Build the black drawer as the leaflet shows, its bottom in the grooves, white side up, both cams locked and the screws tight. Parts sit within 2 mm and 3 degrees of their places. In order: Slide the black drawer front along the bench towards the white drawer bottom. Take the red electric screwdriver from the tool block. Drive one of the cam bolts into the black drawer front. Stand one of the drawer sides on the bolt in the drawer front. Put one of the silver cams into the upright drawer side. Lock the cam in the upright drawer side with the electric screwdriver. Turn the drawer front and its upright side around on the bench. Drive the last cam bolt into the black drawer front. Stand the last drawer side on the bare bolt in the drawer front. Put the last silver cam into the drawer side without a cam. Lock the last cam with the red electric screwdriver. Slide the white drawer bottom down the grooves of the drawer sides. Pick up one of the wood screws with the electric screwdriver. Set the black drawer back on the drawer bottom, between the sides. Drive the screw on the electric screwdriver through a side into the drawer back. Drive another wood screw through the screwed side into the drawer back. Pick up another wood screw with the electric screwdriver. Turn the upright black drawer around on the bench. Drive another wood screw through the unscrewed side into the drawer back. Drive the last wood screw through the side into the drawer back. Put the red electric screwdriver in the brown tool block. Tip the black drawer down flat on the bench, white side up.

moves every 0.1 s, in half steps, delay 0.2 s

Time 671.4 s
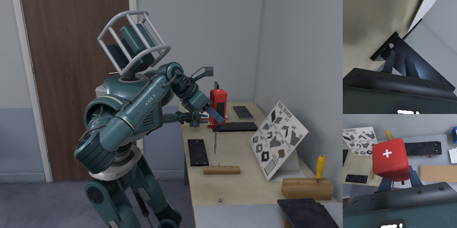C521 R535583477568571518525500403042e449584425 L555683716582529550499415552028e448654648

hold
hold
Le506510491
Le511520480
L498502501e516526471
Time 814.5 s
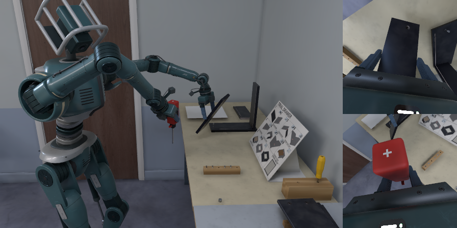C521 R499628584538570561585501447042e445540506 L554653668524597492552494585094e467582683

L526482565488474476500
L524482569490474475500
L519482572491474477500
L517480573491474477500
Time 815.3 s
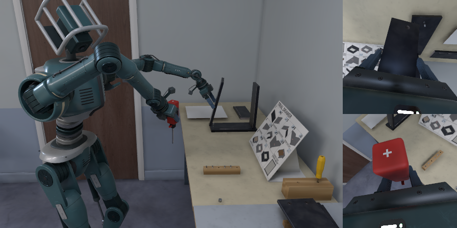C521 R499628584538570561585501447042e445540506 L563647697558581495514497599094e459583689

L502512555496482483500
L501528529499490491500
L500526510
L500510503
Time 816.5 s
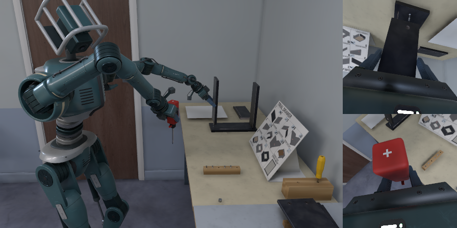C521 R499628585538570561585501447042e445540506 L564654712570571501498500600094e459587688

L498514501
hold
L500502500
hold
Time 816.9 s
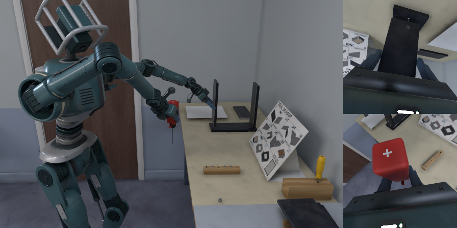C521 R499628584538570561585501447042e445540506 L564658713570571501498500600094e460589687

hold
L500506500
L497514500
L500518500
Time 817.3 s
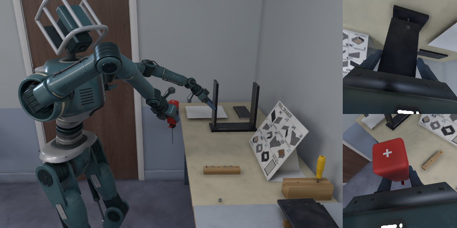C521 R499628584538570561585501447042e445540506 L564658713570571501498500600094e461590687

L500518500
L500518500
L498516501
L498508501
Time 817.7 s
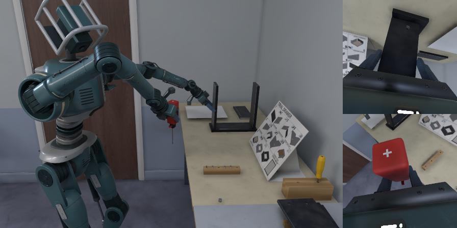C521 R499628584538570561585501447042e445540506 L564663712570571501498500600094e462593685

hold
hold
L500508500501500502515
hold
hold
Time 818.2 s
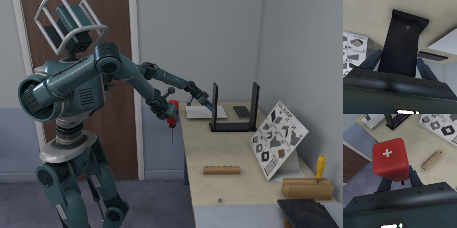C521 R499628584538570561585501447042e445540506 L564663713571570501498501600094e462593685

hold
hold
L499500498
hold
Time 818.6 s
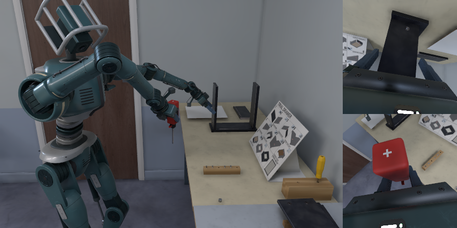C521 R499628584538570561585501447042e445540506 L564664713571571501498500600109e462594685

L500500500
hold
hold
hold
L484482499
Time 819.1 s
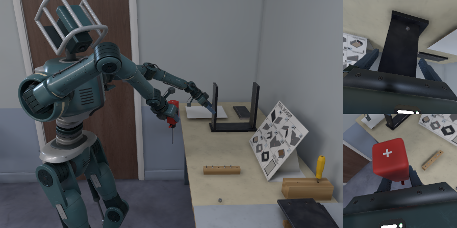C521 R499628584538570561585501447042e445540506 L564664713571571501498500600109e462594685

L469462498
L458450500
L457448498
L466436500
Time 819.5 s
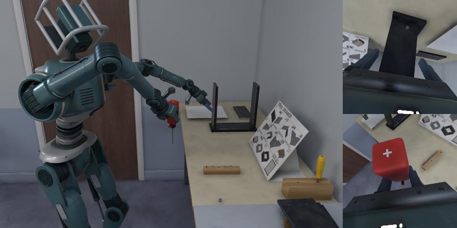C521 R499628584538570561585501447042e445540506 L559658712571571502498500600109e455586691

L468428503
L452442512e438470527
L430462522e425474526
L418482529e420478522
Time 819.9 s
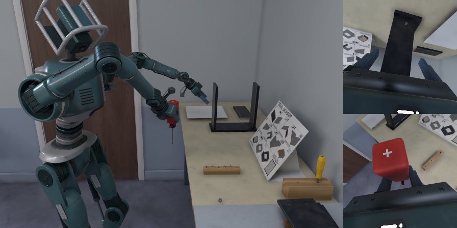C521 R499628584538570561585501447042e445540506 L550645714571571502497500600109e443578697

L420494529
L449500519
L482502505
hold
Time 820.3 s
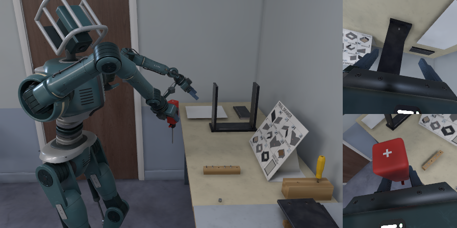C521 R499628584538570561585501447042e445540506 L535643719571571502497500600109e429574700

L500500500
hold
R500508500e500508500 L498508501e500512500
R500524500e500524500 L501526502e500528500
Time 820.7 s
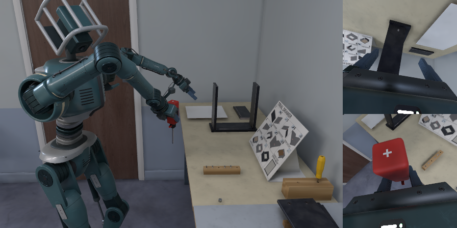C521 R499628584538570561585501447042e445540506 L535643719571571501498500600109e429574700

R500542500e502540499 L501544502e503540500
R500550500e503550498 L500552500e504544499
R499546498e500548497 L500548500e502544499
R499542498e499542498 L500542500e500544500
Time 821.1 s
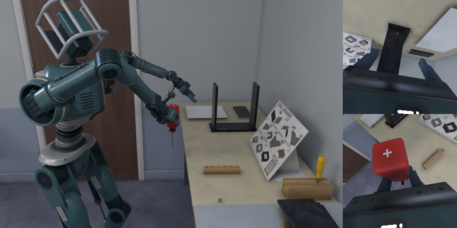C521 R499637585538570561585501447042e445548506 L535651719570571501498500600109e429582700

R500534500e497536500 L500536500e498542501
R500522500e494524502 L500522500e496532501
Re496510501
hold
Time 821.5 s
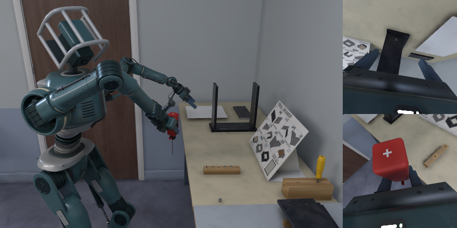C521 R499644584538570561585501447042e445556506 L535659719571571501498500600109e429590700

hold
hold
R500498500
R510478493505506497500 L508504487503508500460
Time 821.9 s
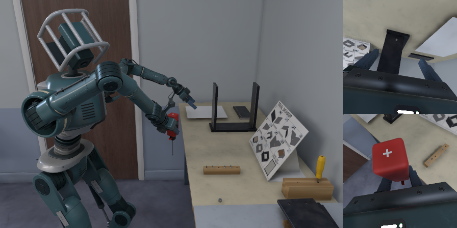C521 R499644584538570561585501447042e445556506 L535659719570571501498500600109e429590700

R529444482513516491500 L525508465511520502460
R543418467520526486500 L536510447518530502460
R547408455520530483500 L538510443521532502460
R542408446517530486500 L537510445520532503460
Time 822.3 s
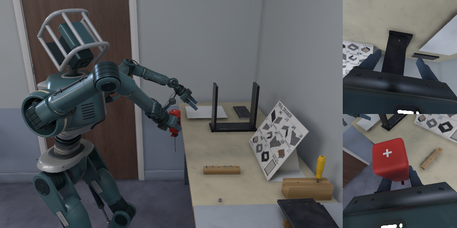C521 R505635581548563561578501438042e442554499 L539660713570572498510493599086e433592700

R537410435515530487500 L536510443518532502460
R530416425512532489500 L536508443520534501464
R525420414510532493500 L535508441520534501500
R514428409507530495500e441450475 L532508441519532499500
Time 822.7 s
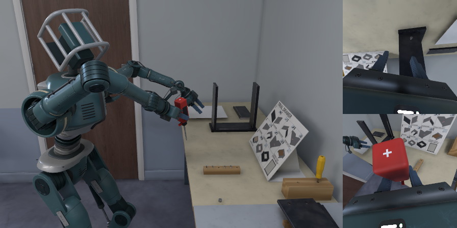C521 R513616567567550554562501422042e435550487 L547662701568573492534479592050e440594698

R505432403503528498500 L532510441519532499500
R496440400503528500500 L532508438519534499500
R487446399501526504500 L529508438519534499500
R480458409499520506500 L525508446516530498500
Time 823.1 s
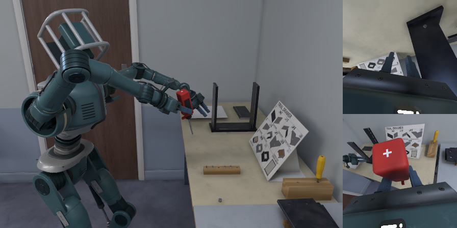C521 R514601547578547541544504410042e421539482 L554664688565575486555467577032e448596695

R478468427499514506500 L519506457513522498500
R477478440499512506500 L515506462510518498500
R478482445496510505500e452472515 L513504464509518499500
R479484453496508505500e460486499 L511504470509516499500
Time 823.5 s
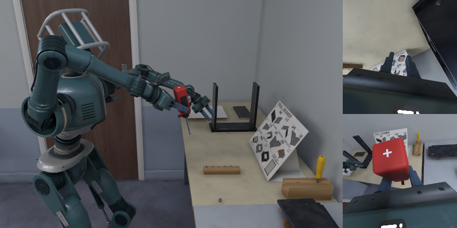C521 R510594530581551531533505406042e406530484 L559665678563575482567459562032e453598692

R481488462498506504500e469498480 L509502479506512498500
R480490468498504504500e472504474 L509504479506510498500
R479490471498504504500e474508470 L508502480506510498500
R479490471498502504500e475514464 L507502478506512498500
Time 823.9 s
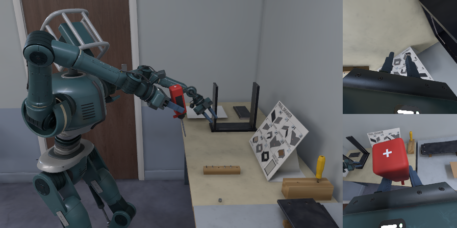C521 R505591521580554526528504404042e399528481 L561666673562576480572455552032e456599691

R479490471498502504500e477522453 L507502478504512499500
R466488455497504507500e464544425 L510504469509516499500
R443486433495504511500e445572397 L516508450514524495500
R422486421495502513500e430592390 L518508436517532496500
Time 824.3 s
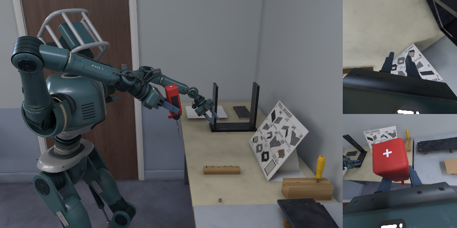C521 R500590514579558523525504403042e393533470 L563666667561576478576452543032e458600689

R413488422493500515500e428600404 L517506434518534495500
R407492431490498514500e430604422 L517508434517534493500
R403496439490496514500e435604438 L516508432517534493500
R426498454494496512500e455576463 L516508432517532493500
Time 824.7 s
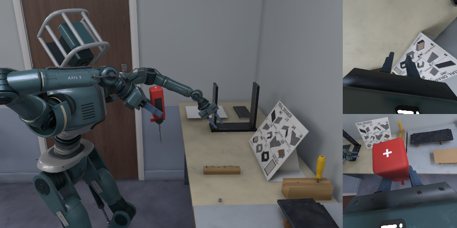C521 R482587498572566520525502403042e378554450 L567668653558577473581444517032e465602684

R464500477e480536485 L513506432517532493500e532502473
Re496506498 L512510433517534493500
L512508433516534491500
L509508433516532491500
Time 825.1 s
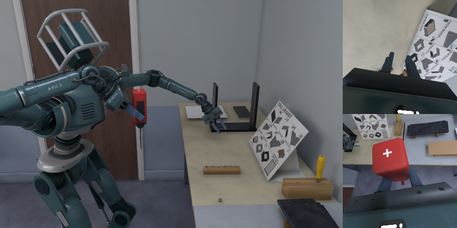C521 R472588492568571519526501404042e371564445 L570669639555578469579440489032e471603679

L508504431516532491500
L508506431516534491500
L505506431516534491500
L502508430515532490500
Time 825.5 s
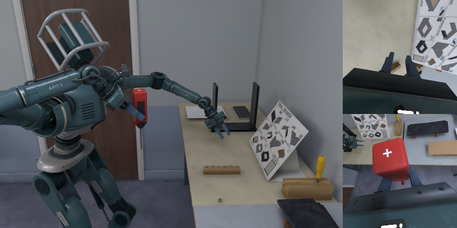C521 R472588493568571519526501404042e371564445 L572671624552578465569438463032e477605672

L502506430515532490500
L500508431515534490500
L499506432515534490500
L496506432515534490500
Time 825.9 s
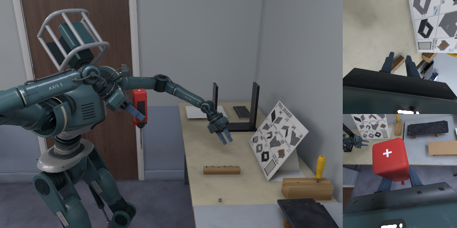C521 R472588493568571519526501403042e371564445 L572672609549578462553439441032e482607665

L496504432514532488500
L495506430514532488500
L495506430514532488500e520500459
L493506431512532486500
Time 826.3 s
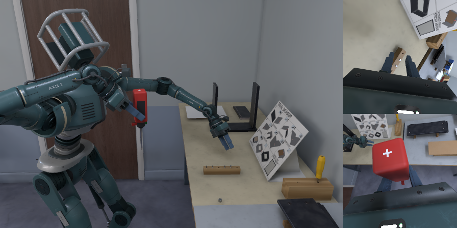C521 R472588493568571519526501403042e371564445 L571673595546579459531443424032e486609657

L492504433512534486500
L487508433515534487500
L487506433514532485500
L487506433512532486500
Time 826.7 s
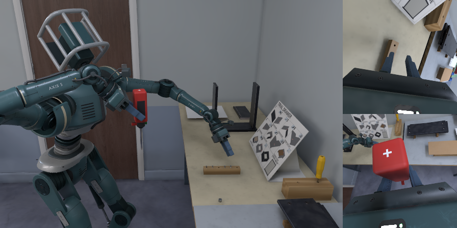C521 R472588493568571519526501403042e371564445 L569675580543579456505449414032e489609649

L484506433512532486500
L483506434512532486500
L482506432511534485500
L482504432511534485500
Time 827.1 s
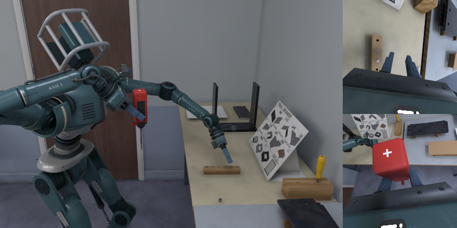C521 R472588493568571519526501403042e371564445 L566676566540579454479459411032e491611640

L480506433511532485500
L478506435511532485500
L475506434511532485500
L475504437511532485500
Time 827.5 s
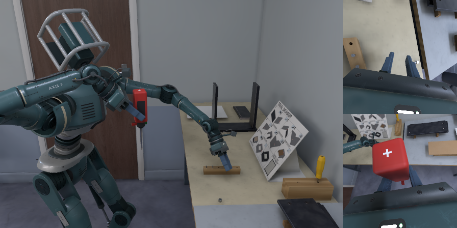C521 R472588493568571519526501403042e371564445 L562677551537579451454470416032e492612631

L474504435510532483500
L475506437510532483500
L472506436510532483500
L471508438510532483500
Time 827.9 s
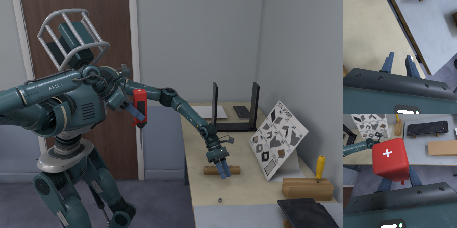C521 R472588493568571519526501403042e371564445 L557678537535579449432484428032e492613622

L469510439510532483500
L475522451508526487500
L485536472506516491500
L492536489
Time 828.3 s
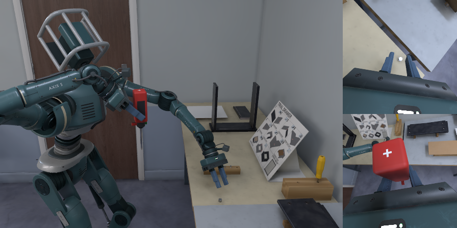C521 R472588493568571519526501403042e371564445 L551681525532579447417497445032e491615612

L498520497500502497500
hold
L500500500
L500500500
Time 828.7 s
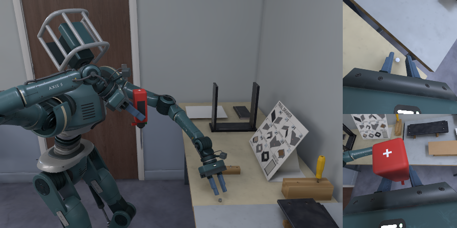C521 R472588493568571519526501404042e371564445 L550686523533579447415500447032e490618610

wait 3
R500496500
R499494498
hold
hold
L500502500
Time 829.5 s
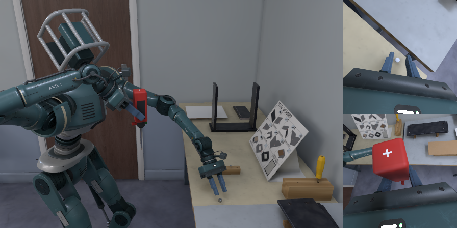C521 R472587492568571519526501404042e371564445 L550686523533579447415500447032e490618610

L502516499500498500500
L503530498500496500500
L503536498500496500500
L503532498500496500500
L503526500
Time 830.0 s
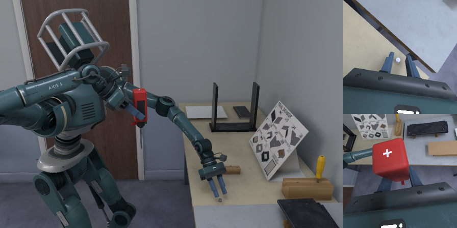C521 R472587492568571519526501403042e371564445 L550690523534579448416500446032e488621607

L500518500
L500516500
L500514500
L500512500
